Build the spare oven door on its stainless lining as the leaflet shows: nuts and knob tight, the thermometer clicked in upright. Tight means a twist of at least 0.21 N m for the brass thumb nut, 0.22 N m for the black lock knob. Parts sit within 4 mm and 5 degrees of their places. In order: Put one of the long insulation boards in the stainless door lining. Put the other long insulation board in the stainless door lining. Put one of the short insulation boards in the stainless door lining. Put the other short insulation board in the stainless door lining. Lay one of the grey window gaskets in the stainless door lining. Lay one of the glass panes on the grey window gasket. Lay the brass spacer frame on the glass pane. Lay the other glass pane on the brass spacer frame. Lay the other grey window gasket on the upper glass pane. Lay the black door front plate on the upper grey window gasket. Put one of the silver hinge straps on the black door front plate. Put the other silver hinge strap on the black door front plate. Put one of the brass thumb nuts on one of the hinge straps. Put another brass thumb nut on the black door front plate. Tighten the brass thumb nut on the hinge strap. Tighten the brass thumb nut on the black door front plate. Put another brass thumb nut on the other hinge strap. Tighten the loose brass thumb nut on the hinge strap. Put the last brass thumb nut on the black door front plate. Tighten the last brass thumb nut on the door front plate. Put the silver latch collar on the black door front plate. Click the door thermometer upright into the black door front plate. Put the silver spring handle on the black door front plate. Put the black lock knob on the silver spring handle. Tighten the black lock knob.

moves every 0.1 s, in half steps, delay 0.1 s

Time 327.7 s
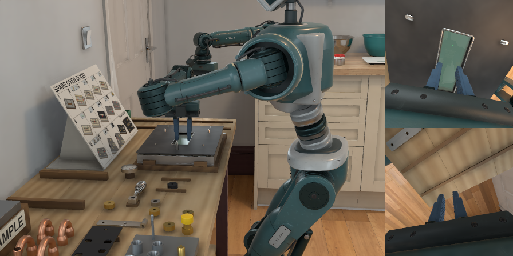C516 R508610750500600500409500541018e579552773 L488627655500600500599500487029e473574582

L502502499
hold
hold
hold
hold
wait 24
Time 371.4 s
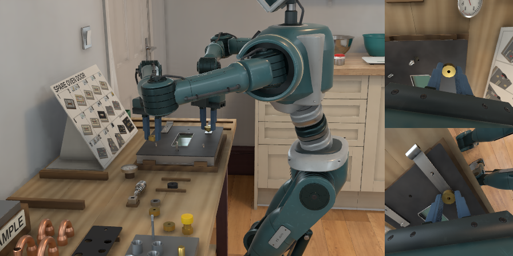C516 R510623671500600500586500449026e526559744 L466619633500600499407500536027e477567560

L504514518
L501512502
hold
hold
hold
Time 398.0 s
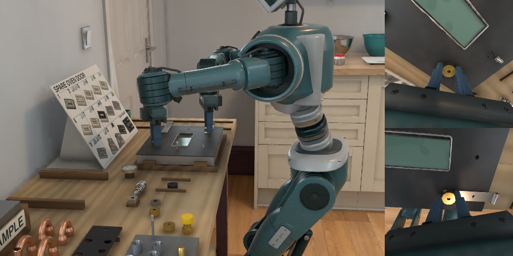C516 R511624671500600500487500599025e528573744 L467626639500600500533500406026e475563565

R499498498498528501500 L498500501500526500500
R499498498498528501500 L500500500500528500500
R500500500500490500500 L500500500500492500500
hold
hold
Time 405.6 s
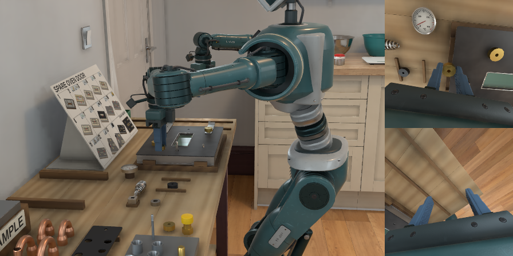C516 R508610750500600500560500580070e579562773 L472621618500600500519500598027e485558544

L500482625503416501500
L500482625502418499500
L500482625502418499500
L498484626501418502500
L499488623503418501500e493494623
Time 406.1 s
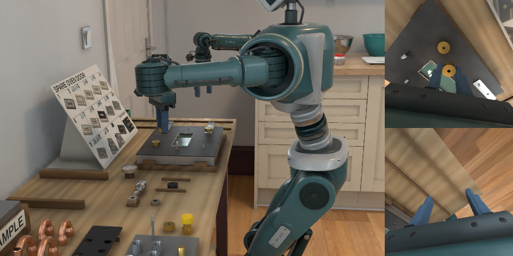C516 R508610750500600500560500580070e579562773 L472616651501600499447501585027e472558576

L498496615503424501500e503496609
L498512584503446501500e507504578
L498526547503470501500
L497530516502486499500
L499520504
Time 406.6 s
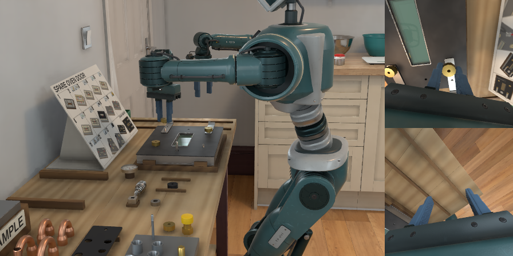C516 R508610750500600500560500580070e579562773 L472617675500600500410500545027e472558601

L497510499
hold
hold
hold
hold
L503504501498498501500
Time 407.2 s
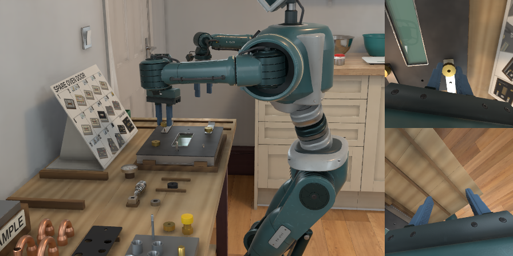C516 R508610750500600500560500580070e579562773 L471620676500600500410500543027e472560601

L503508501
L501510502500498500500
L500510500
L500512500
L500512500
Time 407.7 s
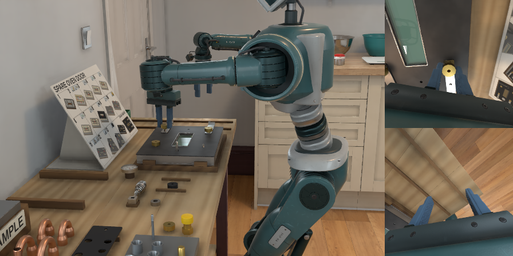C516 R508610750500600500560500580070e579562773 L472622676500600500409500541027e472561602

L500508500
hold
hold
L500502500500500500515
L500502500500500500508
hold
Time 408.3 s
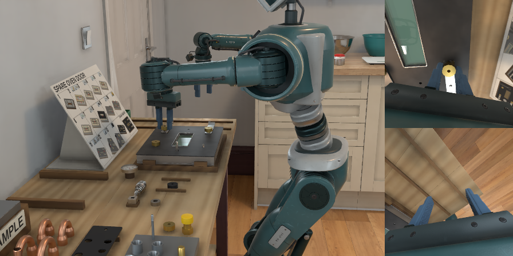C516 R508610750500600500560500580070e579562773 L472624676500600500409500541030e473562602

hold
R496500495500490500470 L500492500
R490500482500468500500 L500476500
R484500466500442500500 L500460489
R476500449502416499500 L503450465500504500500
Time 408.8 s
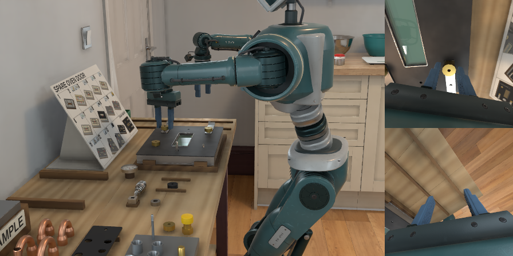C516 R507610748500600500552500585059e577562773 L472622676500600500409500541035e472561602

R472500438502398499500 L504456435500506500500
R470500434499390498500 L506478402500510500500e494480405
R468500435500388500500 L508500378498512501506e500490381
R468502435500388500500e442500480 L509508370498512501500
R468502435500388500500e444496480 L509510370500512500500
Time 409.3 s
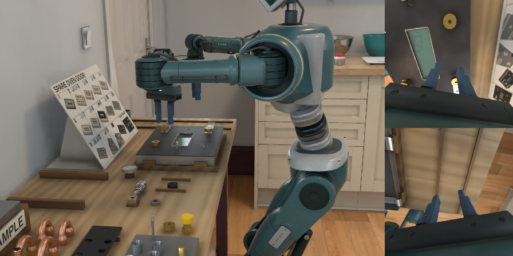C516 R500610735501600500476500597040e564564770 L473614660500600500411500546035e471556582

R469500437500388500500 L508512368499512498500
R469502437500388500500 L510514367497512499500
R469500437500390500500 L509512370497512499500
R468500435500390500500 L509512370499512498500
R470500434500388500500 L509512370499512498500
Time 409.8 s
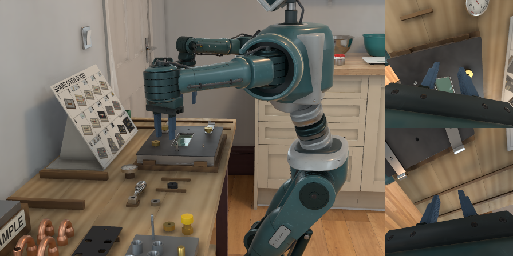C516 R491610716500600500402500522040e549564763 L476616623499600500418499557041e482557548

R468502435500388500500 L510510367498512501500
R469502437500388500500 L509510370498512501500
R469500437500388500500 L509512370499512498500
R470500434500388500500 L510512371499512498500
R470500434500388500500 L510510371497512499500
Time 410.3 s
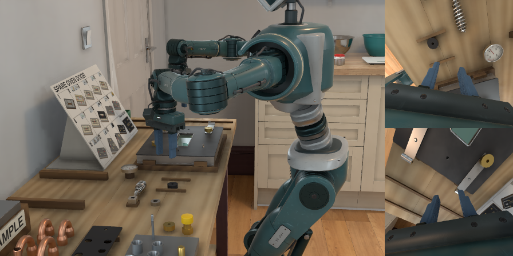C516 R483611699500600500430500429040e535564753 L478619589500600501424499565041e510557521

R470500434500388500500 L509510370498514501500
R469502437500390500500 L507510370500512500500e613494471
R470504439500392500500 L508510372500512500500e602496483
R474508444500404500500 L508510372500512500500e590500489
R481516458501428502500 L509510370498514501500
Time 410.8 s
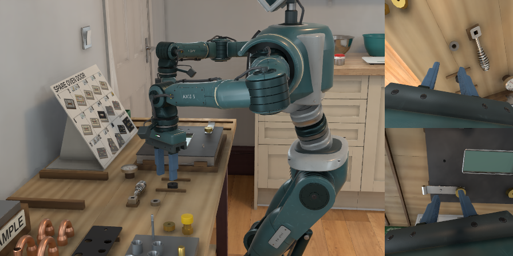C516 R475611683500600500522500402040e524563740 L481622555500600501432499573041e541555511

R489522476501456502500 L510512371498514501500
R495516491500480500500 L510514373497512499500
L507518389500510500500
L504528420500508500500e515502501
L501528455e500506500
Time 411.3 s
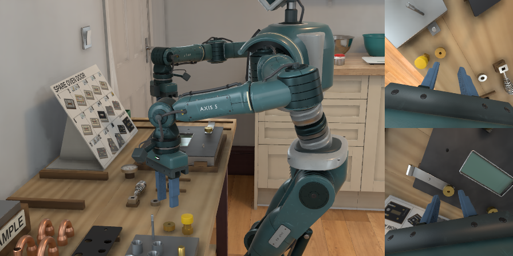C516 R472614676500600500556500417040e520563734 L483624524500600500439500580041e555553511

L500516483498502501500e500504500
L499504496
hold
hold
hold
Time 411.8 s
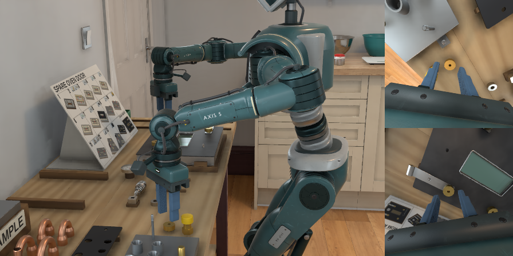C516 R472614676500600500556500417040e520563734 L484629516500600500442500581041e556554511

hold
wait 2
R500518500 L501500504500520500500
R500536500 L502502506500536500500
R500544500 L501518504500528500500
R500538500500500500476 L501536502
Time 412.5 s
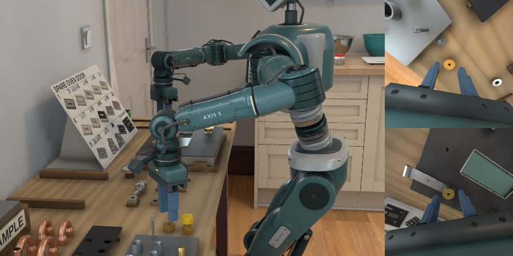C516 R472619677500600500555500417040e520565734 L484629517500600500455500589041e556553511

R499524498 L502542499500502500500
L502536499500500500476e491508499
L500522500
hold
hold
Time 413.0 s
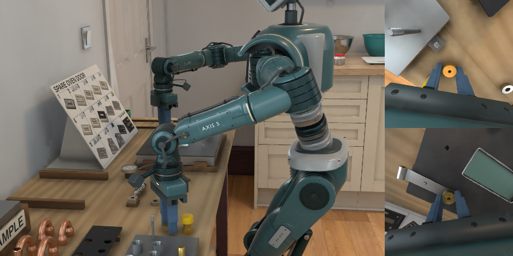C516 R472623677500600500555500417025e521568734 L484637517500600500457500590030e553554511

hold
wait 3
L499496504
L500480523
L500464549500498500500
L500464585500494500500
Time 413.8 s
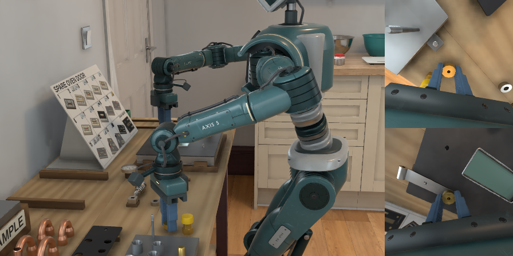C516 R472623677500600500555500417025e521568734 L484636519500600500457500590025e554554511

L500474613499492498500e478504497
L500482627499492498500
L501484629500492500500
L504484630502492499500
L506482630502490499500
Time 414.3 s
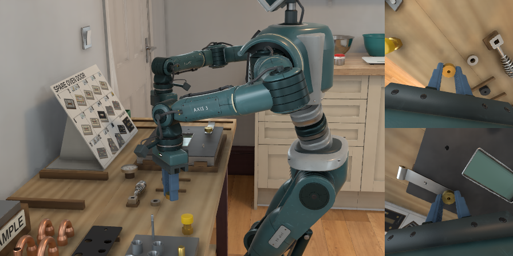C516 R472623677500600500555500417025e521568734 L484629547500600499451501587025e546554510

L512482629500490500500
L516484628500492500500
L523484625502492499500
L530484625502490499500
Re500502500 L536484625500490500500e375506566
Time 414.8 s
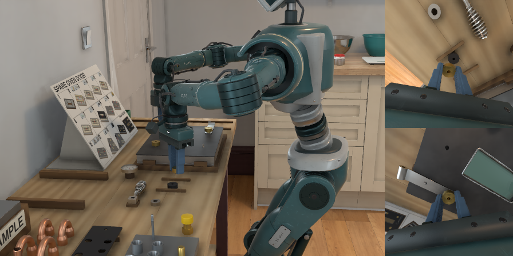C516 R472623677500600500555500417025e521568734 L487625581500600499445501583025e521557516

L540484624500490500500
L543482621501492502500
L547484621502492499500
L547486619502490499500e396502637
L543488614502490499500e415496645
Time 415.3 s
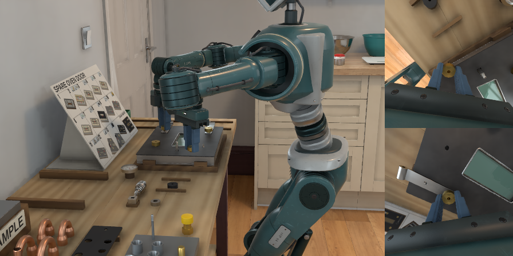C516 R472623677500600500555500417025e521568734 L496621610499600499439500579025e488558540

L535496592e444504617
L525504563502496499500e469512579
L513512529e487512536
L503512509e498508511
L498508501e501502502
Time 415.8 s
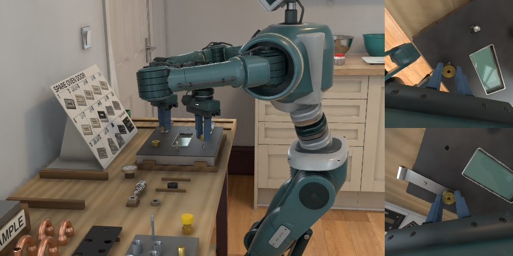C516 R472623677500600500555500417025e521568734 L505620634500600500434500576025e474560566

hold
L500500500
hold
hold
hold
hold
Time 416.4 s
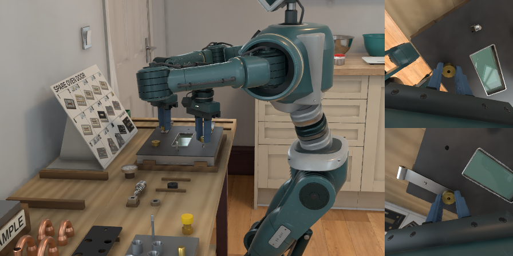C516 R472623677500600500555500417025e521568734 L505621634500600500434500575025e474560566

L501500497
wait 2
L500500500
hold
L500502500
L498506501500498500500
L497508499
L497510499
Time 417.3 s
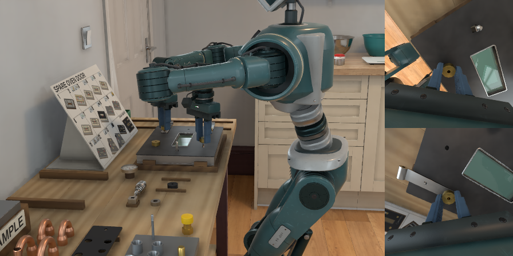C516 R472623677500600500555500417025e521568734 L505622634500600500434500575025e475560566

L500510500
L500512500
L500510500
hold
hold
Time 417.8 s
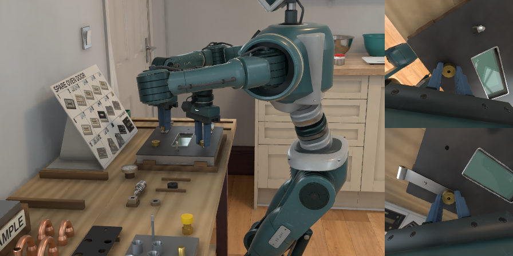C516 R472623677500600500555500417025e521568734 L505625634500600500434500575025e475562566

R502500499498548501500 L501502497500548500500
R502500499498596501500 L501502497498596501500
R502500499498620501500 L501502497498620501500e499488503
R502500499498622501500 L501502497498622501500
R501500497498622501500 L501502497498622501500e498480507
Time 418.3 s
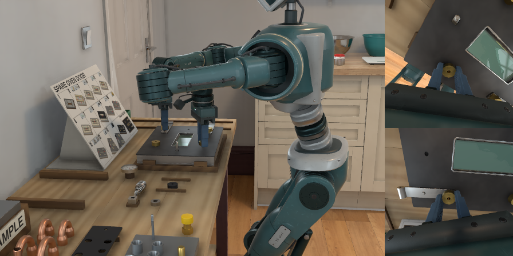C516 R472623677499600500505500400025e521569734 L505625634500600501482499598025e475561566

R501500497498622501500 L501502497498622501500
R501500497498622501500 L501502497498622501500
R501500497498622501500 L501502497496622501500
R501500497498622501500 L501502497496622501500e496486508
R499500498498622501500 L501502496496620501500
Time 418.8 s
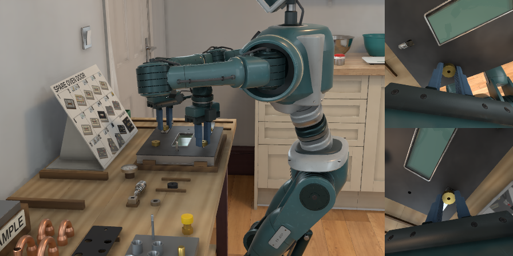C516 R472623677500600501414500449025e521572733 L505625634500600501578499562025e474557566

R499500498498622501500 L501502496498620501500
R499500498499624503500 L501502496498620501500e500484506
R499500498499622503500 L501502496496622501500
R499500498499620503500 L501502496496622501500
R499500498499620503500 L501502496498620501500
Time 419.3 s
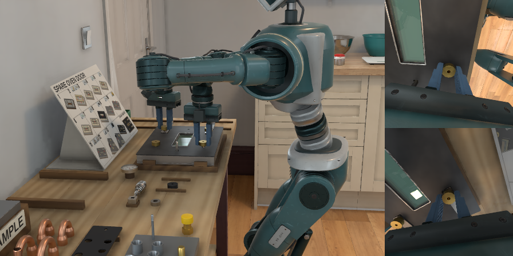C516 R472623677501600501410500544025e522575732 L505625634501600501596500471025e474553567

R499500498501622502500 L499502496498620501500e500484506
R499500498501622502500 L499502496498622501500
R499500498501620502500 L499502496499622503500
R499500498500620500500e502504499 L499502496499620503500
R497500499500620500500 L499502496498620501500
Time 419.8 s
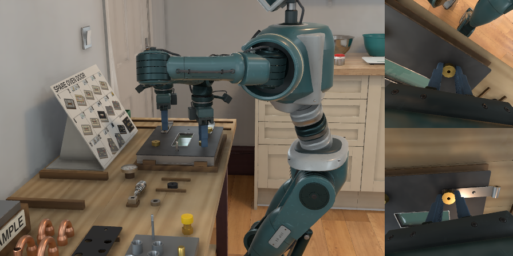C516 R473623677501600500497500600025e522579731 L505625634501600501518500402025e474551568

R498500501500620500500e501500502 L499502496498620501500
R498500501501622502500e499496504 L499502496498622501500e499484509
R498500501501622502500 L499502496498622501500
R498500501498620501500 L499502498499620503500
R500498500498620501500 L499502498499620503500
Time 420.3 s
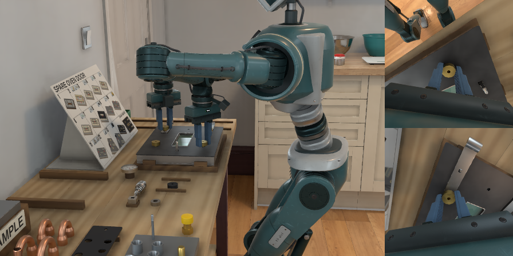C516 R472623676501600500592499540025e522580731 L505625634501600501416501447025e474547569

R500498500501606502515 L499502498498606501514
R500498500500524500509 L499502498498524501509e499494504
R500500500500436500500 L499500498499436503500
R498502501500388500500 L500498500501388502500
R500500500500378500500 L500500500500378500500
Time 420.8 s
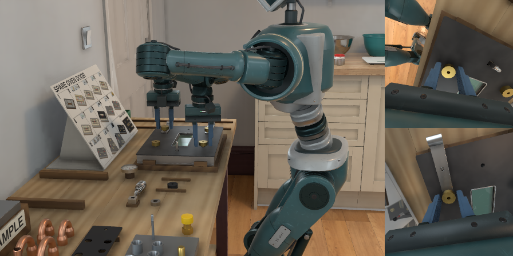C516 R472623676500600500600500498034e523581730 L505625634500600500401500486034e474546570

R500500500500378500500 L500500500502378499500e501508496
R500500500500378500500 L500500500501378502500
R502500499500378500500 L500500500501378502500
R500500500500376500500 L500500500502376499500
R500500500500376500500 L500500500502376499500e501510496
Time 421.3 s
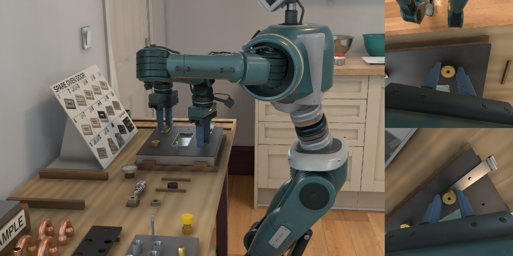C516 R472623676500600500547500588034e522576732 L505625634500600500467500405034e474549569

R500500500500378500500 L500500500500378500500
R500498500500378500500 L500500500500380500500
R500500500500378500500 L500500500502378499500
R500500500500378500500 L500500500502378499500e502508499
R500500500500378500500 L500500500500378500500
